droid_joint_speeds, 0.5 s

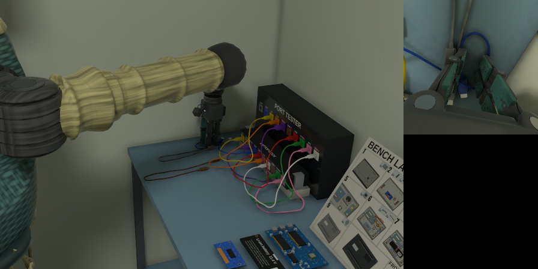R joints 90 17 60 58 110 65 -111, 932 -99 22, -5 3 -100, 54 84 0, 27. Torso joints 777. Base. Camera -471 -927 862, 76 47 -45, 53 -85 2

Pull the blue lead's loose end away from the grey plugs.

[0.02, 0.00, -0.04, 0.06, -0.08, -0.08, 0.05, 0.76, 0.000, 0.000, 0.000, 0.000]
